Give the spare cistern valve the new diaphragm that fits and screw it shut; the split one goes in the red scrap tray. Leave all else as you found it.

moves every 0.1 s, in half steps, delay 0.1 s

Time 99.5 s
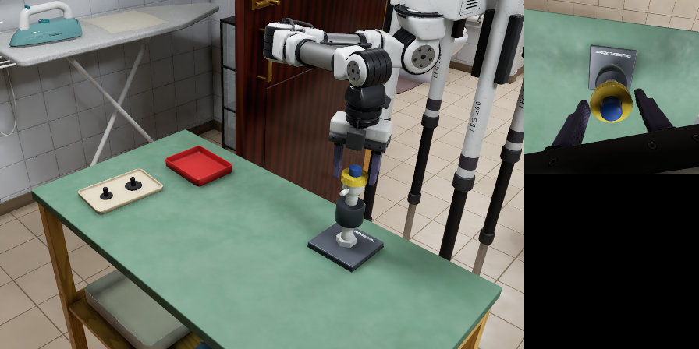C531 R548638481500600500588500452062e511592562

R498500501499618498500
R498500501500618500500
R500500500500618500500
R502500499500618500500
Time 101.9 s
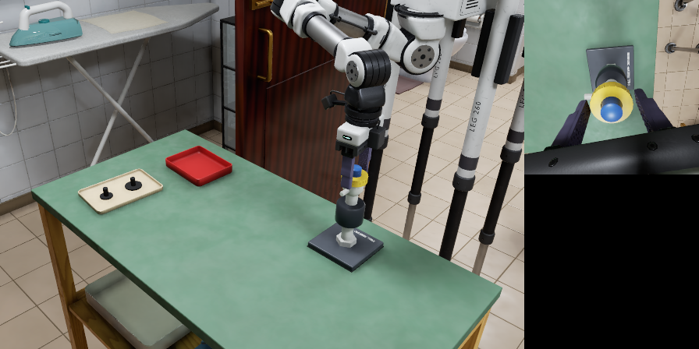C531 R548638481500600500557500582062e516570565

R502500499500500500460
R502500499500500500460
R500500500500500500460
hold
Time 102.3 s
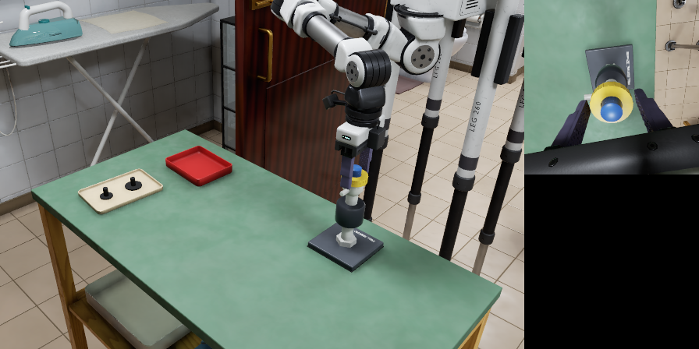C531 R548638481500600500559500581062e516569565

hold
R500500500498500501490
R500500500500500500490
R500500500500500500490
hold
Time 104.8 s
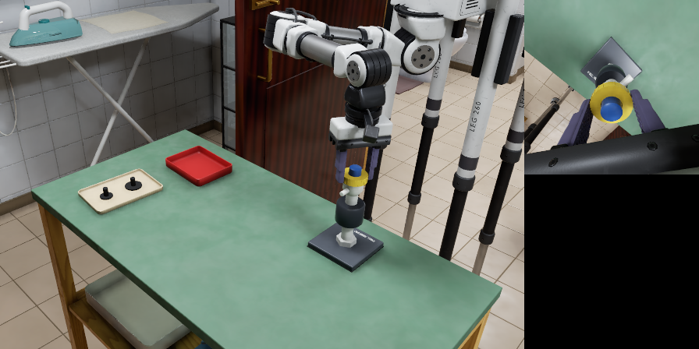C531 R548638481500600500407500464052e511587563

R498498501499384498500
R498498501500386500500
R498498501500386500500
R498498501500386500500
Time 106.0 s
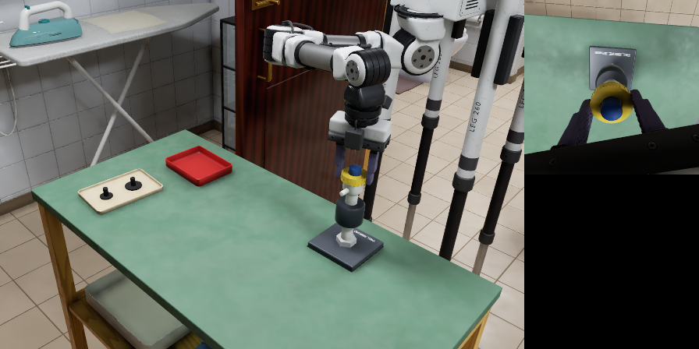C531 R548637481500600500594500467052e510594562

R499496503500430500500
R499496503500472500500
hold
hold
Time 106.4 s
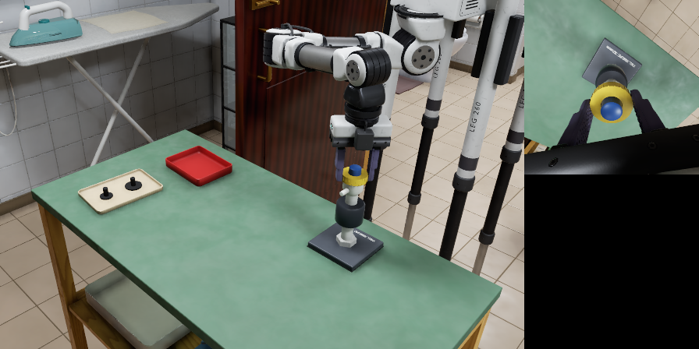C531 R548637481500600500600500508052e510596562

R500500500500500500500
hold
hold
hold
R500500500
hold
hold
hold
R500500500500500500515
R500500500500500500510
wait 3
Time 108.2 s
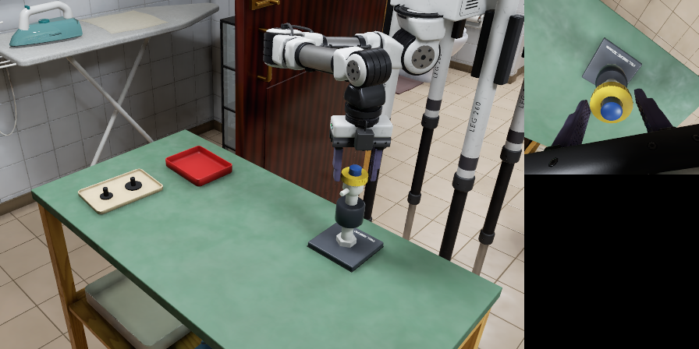C531 R548637481500600500600500502062e511595562

R499496503500616500500
R500500500499618498500
R499502498499618498500
R500502500500618500500
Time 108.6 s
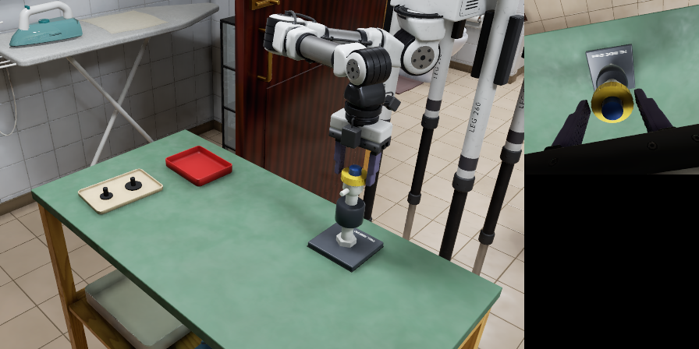C531 R548637481500600500572500431062e511588563

R500500500500618500500e506466504
R500500500502618499500
R500500500500618500500e503486501
R502500499500618500500
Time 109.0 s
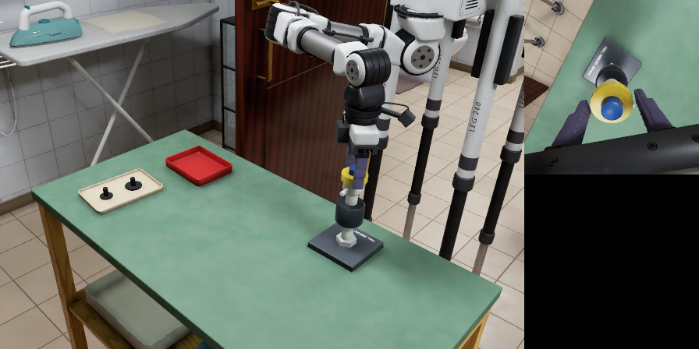C531 R548637481500600500497500400062e512582564

R500500500499618498500
R500500500499618498500
R500500500500618500500
R500500500500618500500
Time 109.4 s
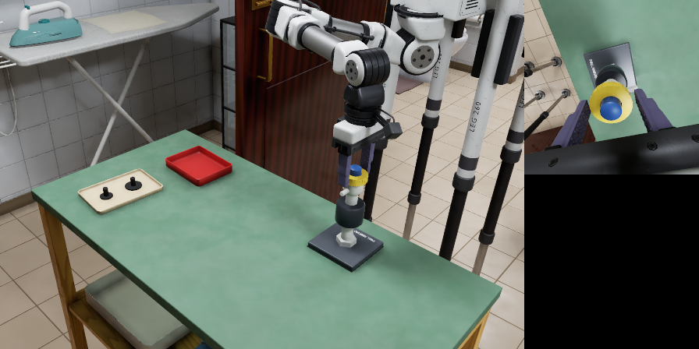C531 R548637481500600500424500435062e513579565

R500500500500618500500
R500498500502618499500e505484502
R500498500502618499500e499506498
R500500500500618500500e495516498
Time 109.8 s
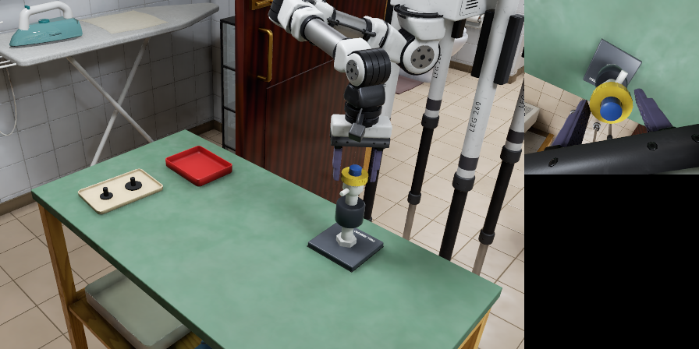C531 R548637481500600500401500512062e515573565

R500502500500618500500
R500500500500618500500e498502501
R500500500500618500500e500502500
R500500500500618500500e501498502
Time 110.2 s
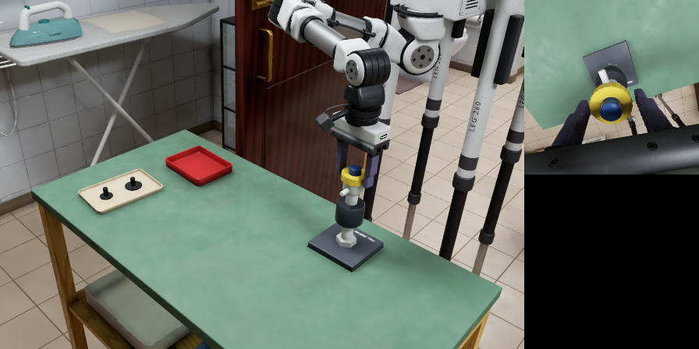C531 R548637481500600500442500582062e514574565

R500500500502618499500e498504501
R500498500500618500500
R500500500500618500500e504486500
R500500500500588500500
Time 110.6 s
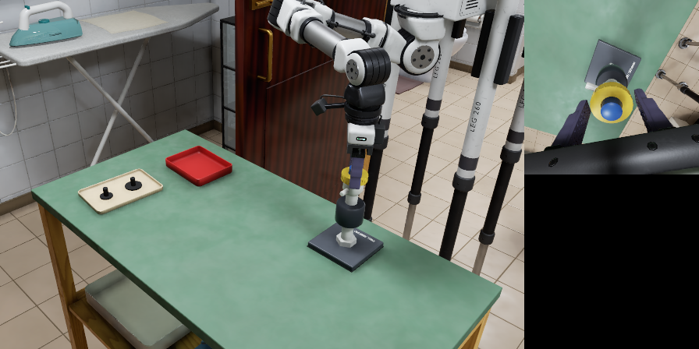C531 R548637481500600500522500598062e514574565

R500500500499544498500
hold
R500500500500500500460
R500500500500500500460
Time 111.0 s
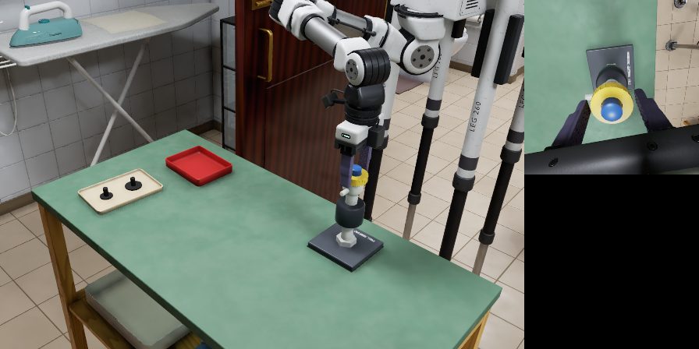C531 R548637481500600500558500581062e515572566

R500500500500500500460
hold
hold
R500500500500500500460
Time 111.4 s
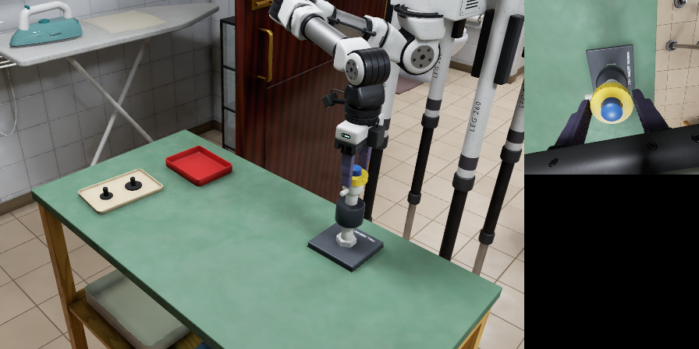C531 R548637481500600500558500581052e515572566

R500500500500500500490
R500500500500500500490
R500500500500500500490
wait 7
R500500500500484500500
R500500500500464500500
R500500500500432500500
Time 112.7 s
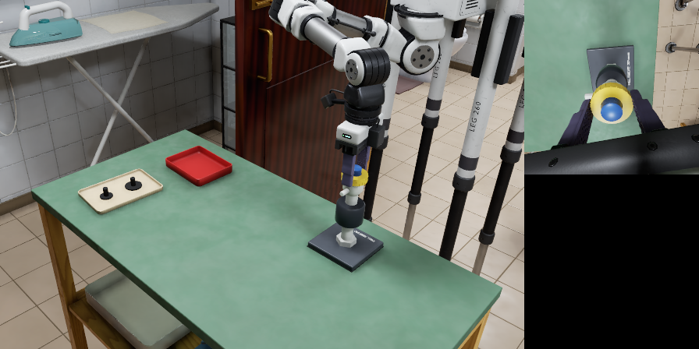C531 R548637481500600500552500585052e515572566

R500500500500404500500
R500500500501388502500
R500500500501386502500
R500500500500384500500
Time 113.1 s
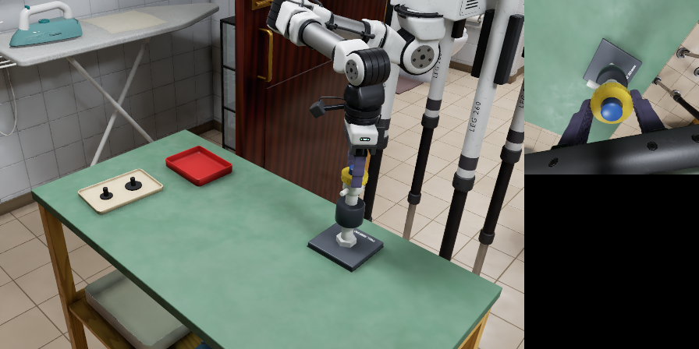C531 R548637481500600500488500599052e513577565

R500500500500384500500
R500498500498384501500
R500498500498386501500e494532496
R500498500498386501500
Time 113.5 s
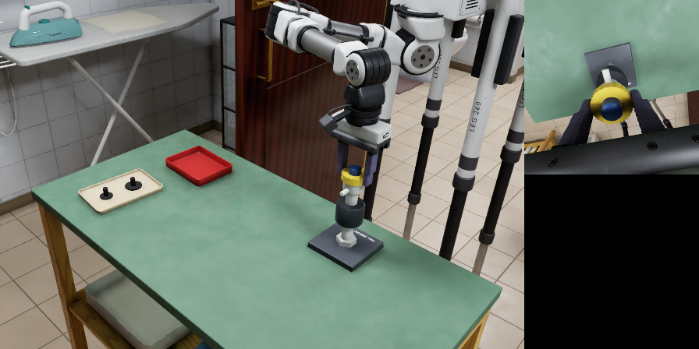C531 R548637481500600500420500559052e512582564

R500498500498386501500
R500498500498384501500
R500498500500384500500
R500498500500386500500
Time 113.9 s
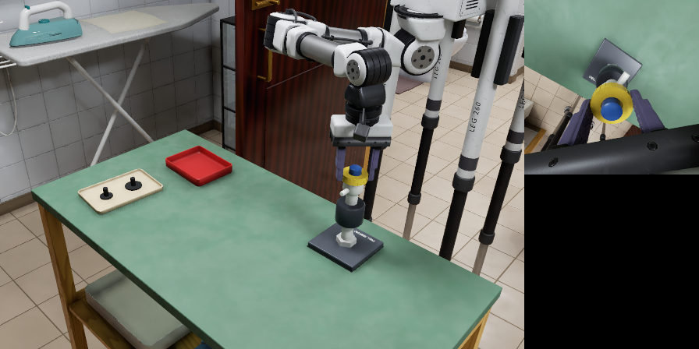C531 R548637481500600500401500483052e511587563

R500498500498386501500
R501498502500384500500
R501498502500384500500
R501498502500386500500
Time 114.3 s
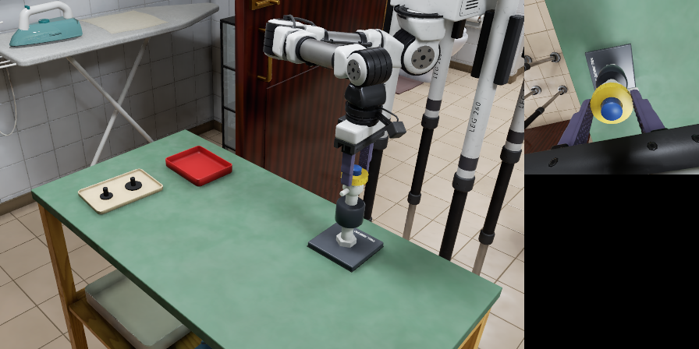C531 R548637481500600500445500417052e511591562

R501498502500386500500e499500503
R501498502499384498500e500490504
R499498503500384500500
R499498503498386501500
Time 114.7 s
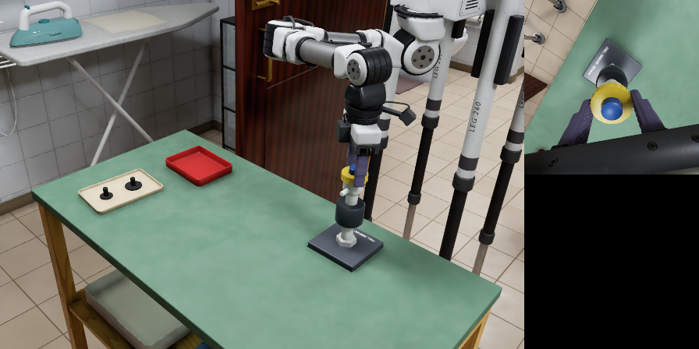C531 R548637481500600500522500402052e511591562

R499498503499386498500
R501498502500384500500e500494504
R500496500498384501500e501482506
R498496501499386498500
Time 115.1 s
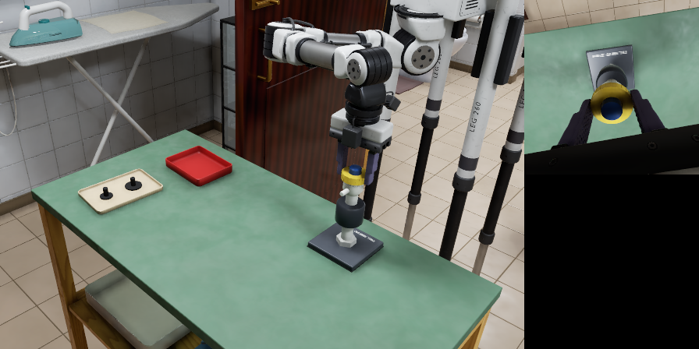C531 R548637481500600500586501449052e511592562

R498496501499392498500
R498496501499430498500
R500498500499472498500
hold
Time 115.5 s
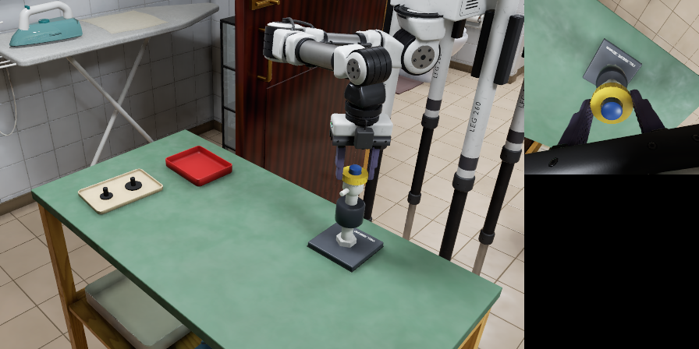C531 R548637481500600500600500507052e511592562

hold
R498498501499500498515
R498498501499500498511
hold
R501498502
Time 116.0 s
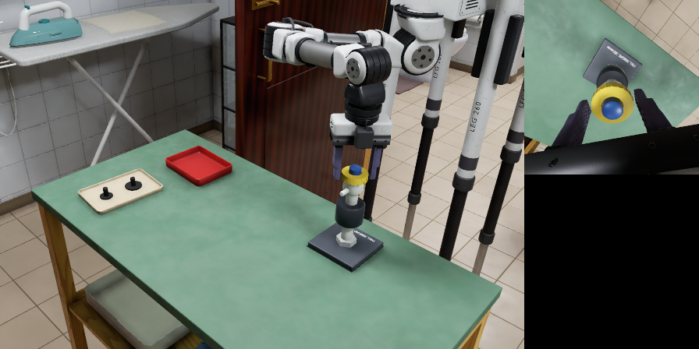C531 R548636481500600500600500508066e511592562

hold
hold
R500500500500508500500
R500502500500546500500
R501502497500588500500
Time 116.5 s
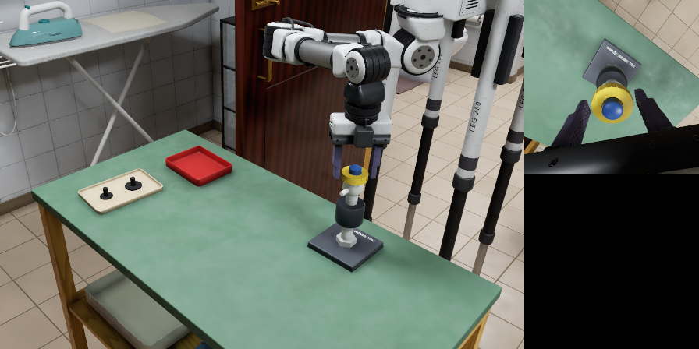C531 R548636481500600500600500506063e510592563

R501500497500612500500
R499500498500618500500
R500502500502618499500
R500502500502618499500
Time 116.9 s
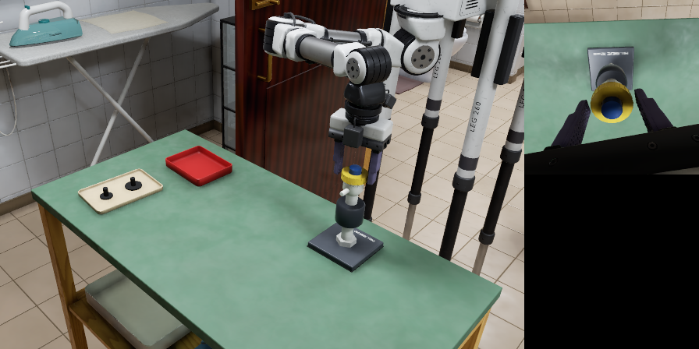C531 R548637481500600500580500440063e511589563

R500502500500618500500
R500500500500618500500
R502500499500618500500
R500500500500618500500
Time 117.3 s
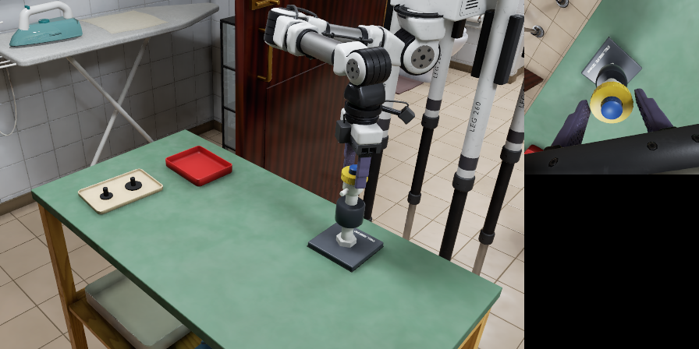C531 R548637481500600500510500400063e512584564

R500498500500618500500
R500498500499618498500
R500500500500618500500
R500500500500618500500
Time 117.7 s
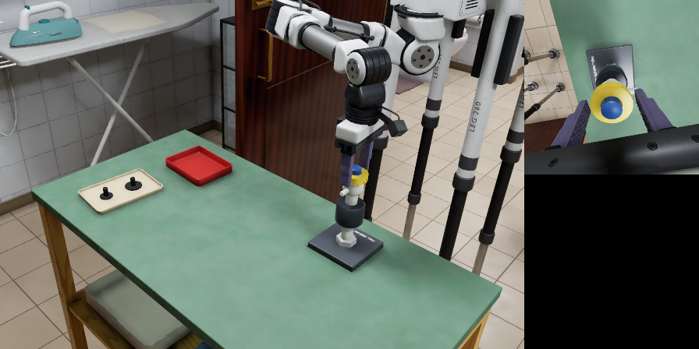C531 R548637481500600500433500426063e513579565

R500500500500618500500
R500500500500618500500e501498502
R500500500500618500500
R500500500499618498500e500500500
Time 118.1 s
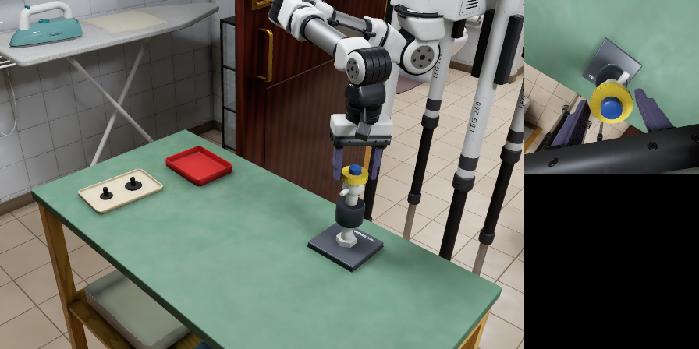C531 R548637481500600500400500500063e514574565

R500498500500618500500e497506499
R500500500500618500500
R500502500502618499500e504492498
R500500500502618499500e498504501
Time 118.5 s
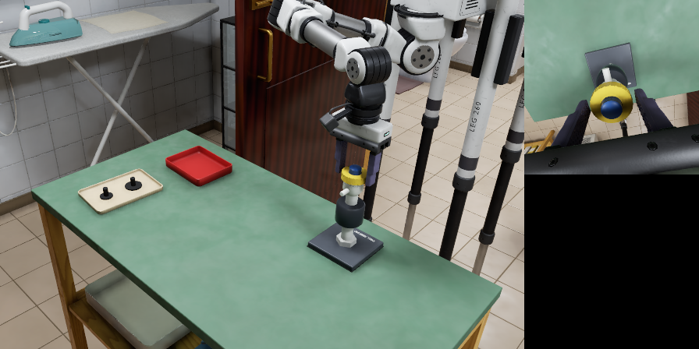C531 R548637481500600500433500574063e514575565

R500500500500618500500
R500500500500618500500e498504501
R500500500500618500500e498504501
R500500500500610500500
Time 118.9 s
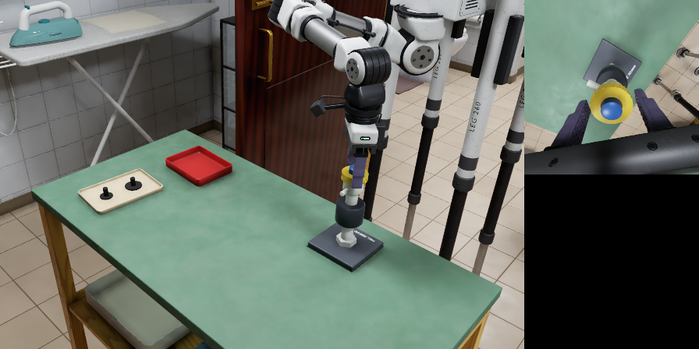C531 R548637481500600500509500600063e514574565

R500500500500572500500
hold
hold
R500500500500500500460
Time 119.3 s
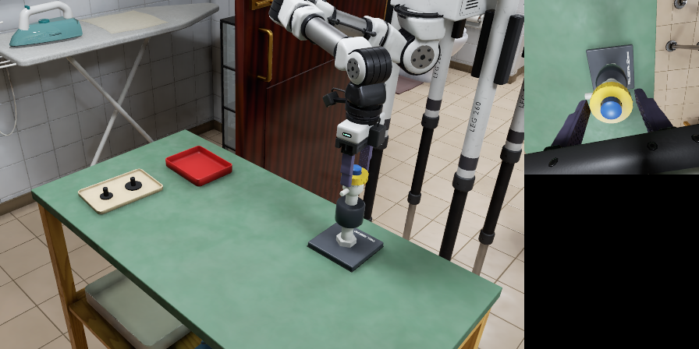C531 R548637481500600500558500581063e515573565

R500500500500500500460
R500500500500500500460
R500500500500500500460
R500500500502500499490
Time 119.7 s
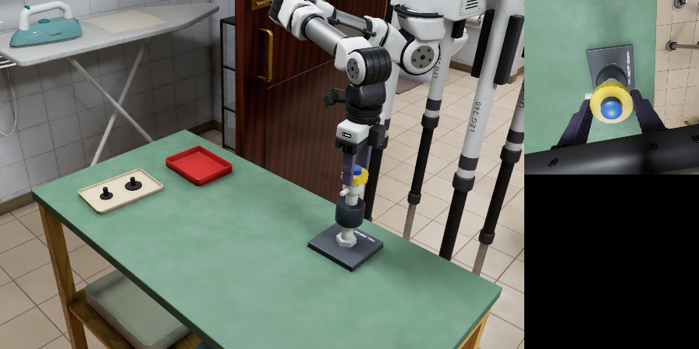C531 R548637481500600500558500581052e515573565

R500500500500500500490
R500500500500500500490
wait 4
R500500500500484500500
R500500500500464500500
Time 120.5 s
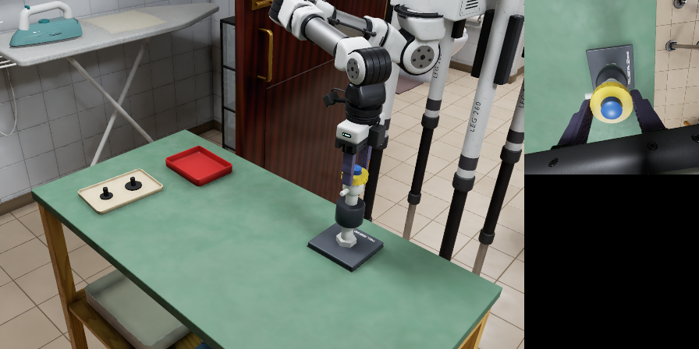C531 R548637481500600500558500581052e515573565

R498500501500432500500
R498500501500406500500e490532498
R498500501500392500500
R500498500500390500500
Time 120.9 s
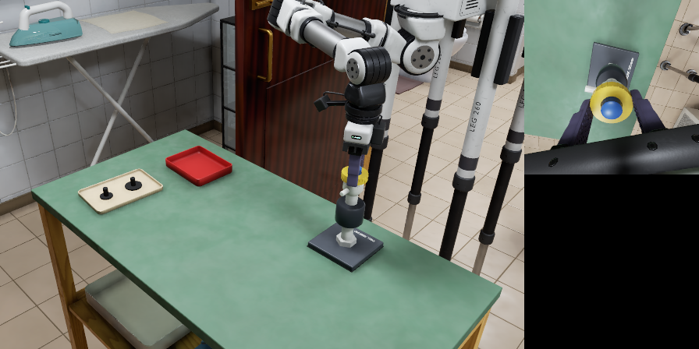C531 R548637481500600500519500598052e514576565

R500498500500390500500
R498498501500390500500
R498498501498390501500
R498498501498390501500
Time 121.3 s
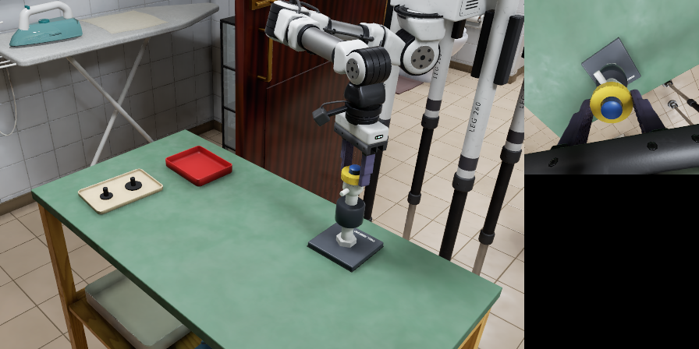C531 R548637481500600500445500583052e512582564

R498498501500390500500
R500498500500390500500
R500498500498390501500
R500498500498390501500e496528495
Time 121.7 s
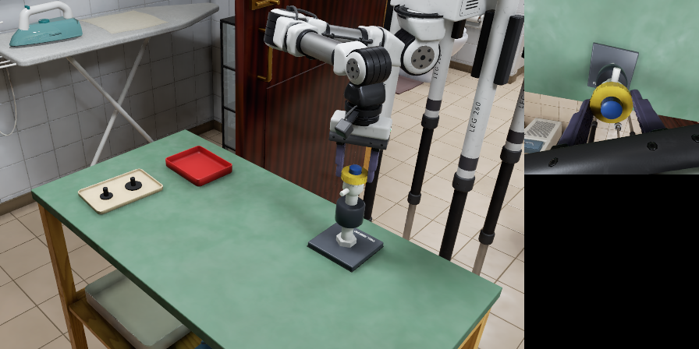C531 R548637481500600500402500521052e511586563

R498498501500388500500
R498498501500388500500
R498498501498390501500
R500498500500390500500
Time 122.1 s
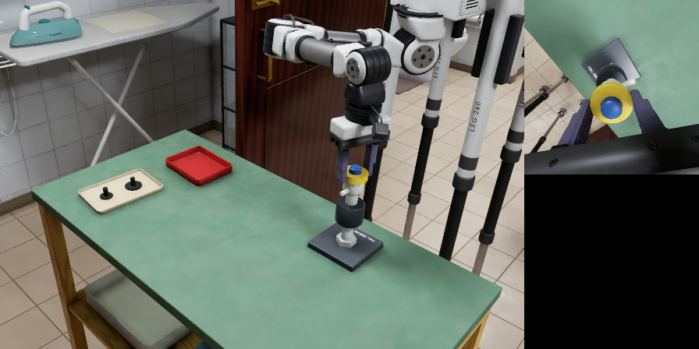C531 R548636481500600500416500445052e511591563

R500498500500390500500
R500498500498390501500e502484504
R500498500498390501500
R498498501498388501500
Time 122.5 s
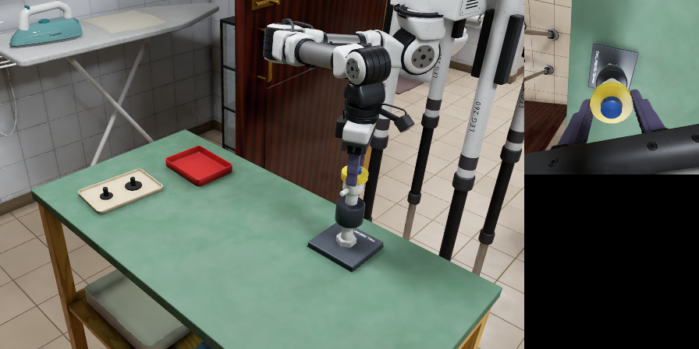C531 R548636481500600500478500402052e511592562

R500496500498388501500
R500496500498390501500e499502503
R501498502498390501500e501484506
R501500502500396500500
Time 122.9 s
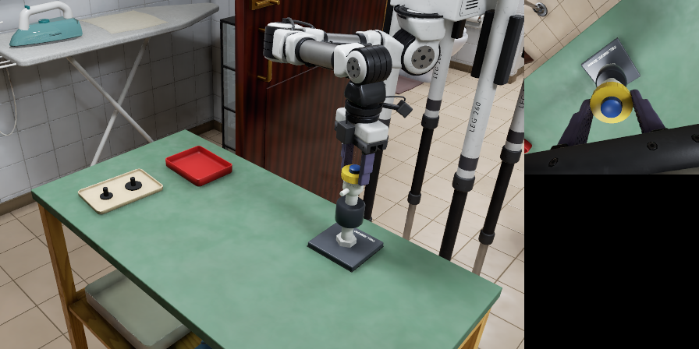C531 R548636481500600500553500415052e511592562

R500500500502432499500
hold
R500500500500496500500
hold
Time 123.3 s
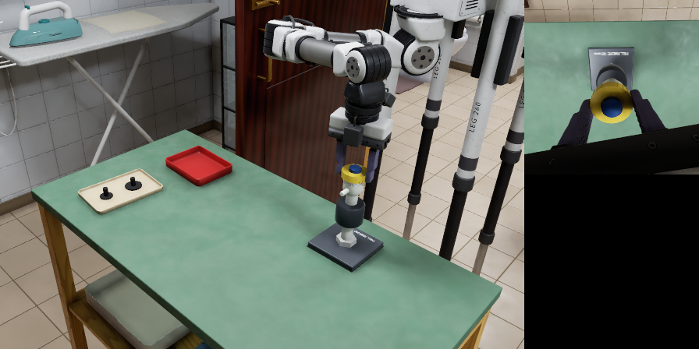C531 R548636481500600500587500451052e511591562

R500496500
R500478500
R500458500500502500500
R497450499500510500500e508450503
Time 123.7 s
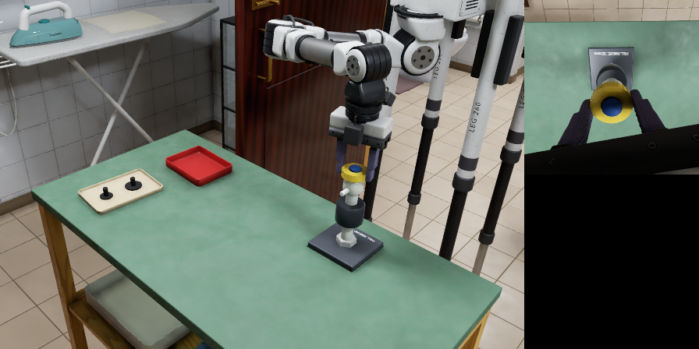C531 R548634481500600500587500451052e511590562

R490456498500520500500e510438509
R473464492500528500500e509452507
R456474484500534500500e506474504
R438484477500538500500
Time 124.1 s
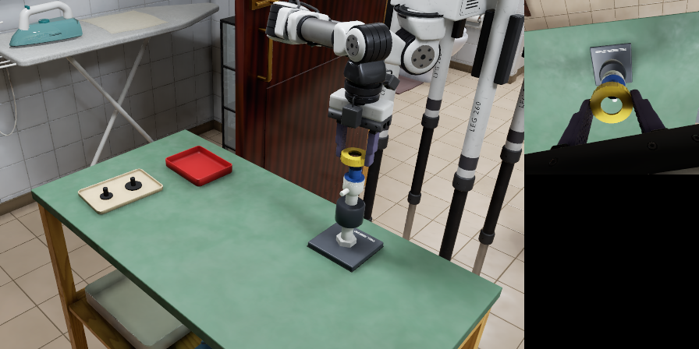C531 R546625480500600500581500441052e513581564

R428492475500538500500
R431504477500538500500
R441512480500538500500
R451524482500538500500
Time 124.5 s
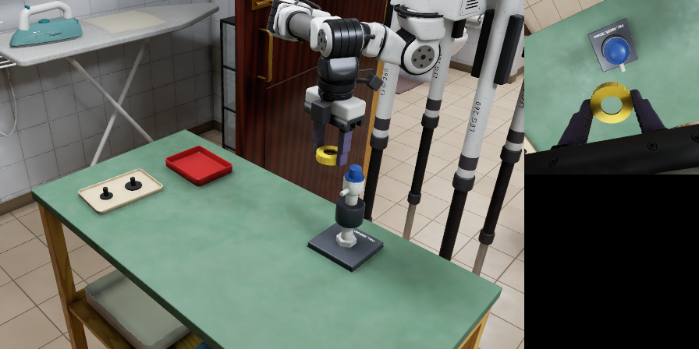C531 R532623475500600500562500421052e513579563

R456534484500540500500
R461546486498540501500
R464554487499538503500
R467564488501538502500
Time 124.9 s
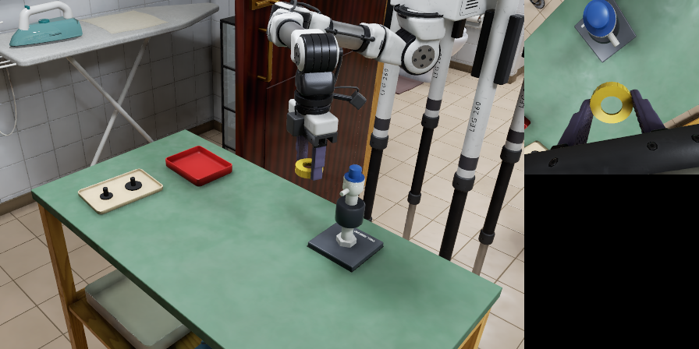C531 R523630472501600500538500407052e513582562

R471574489500538500500
R472588490500536500500
R474596490500536500500
R476600491500536500500
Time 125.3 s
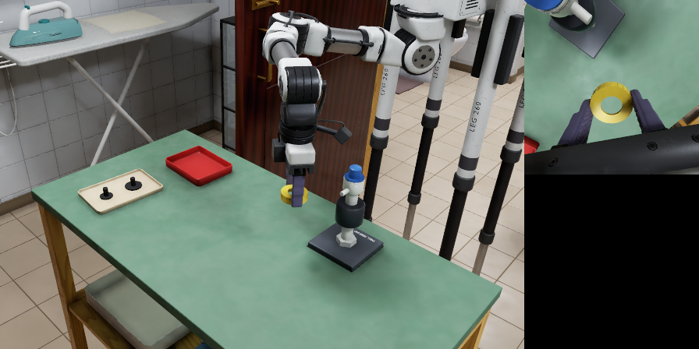C531 R517645470500600500512500401052e512588560

R477600492498538501500
R480592494498538501500
R484580494500538500500
R489564496500536500500
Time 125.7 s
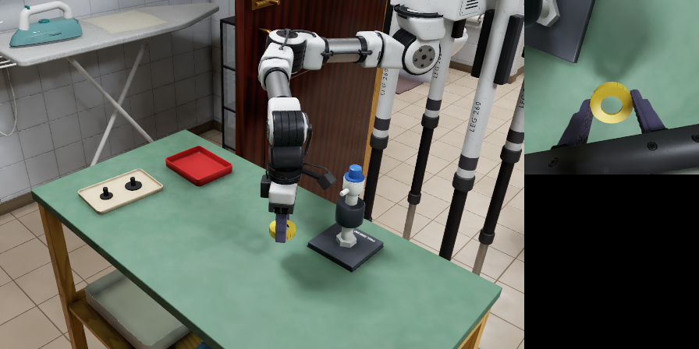C531 R512665468500600500485500401052e511598558

R492550497500534500500
R496532500500526500500
R498518501500518500500
R500506500499510503500
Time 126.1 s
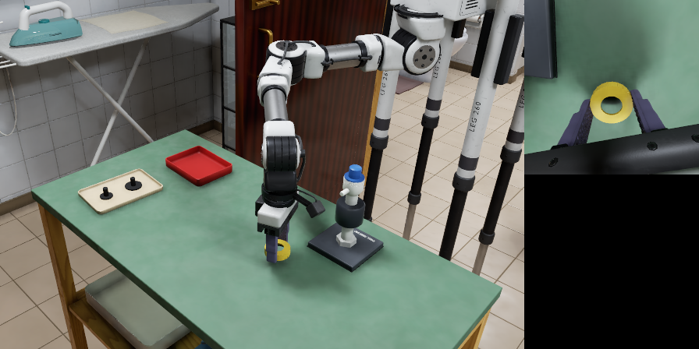C531 R510676467501600500463501407052e512604557

hold
R500500500500500500500
hold
hold
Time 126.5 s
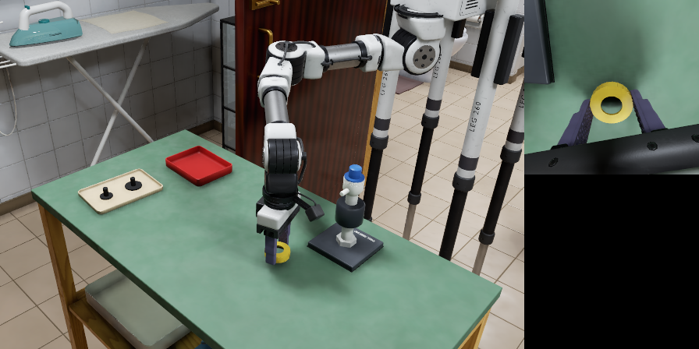C531 R510677467500600500459500409052e512604557

R500508500
R500516500
R500520500
R500518500500500500518
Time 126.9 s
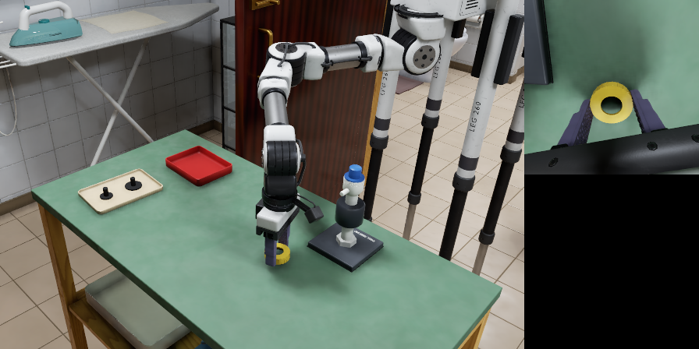C531 R510678467500600500459500409052e512605557

hold
hold
hold
hold
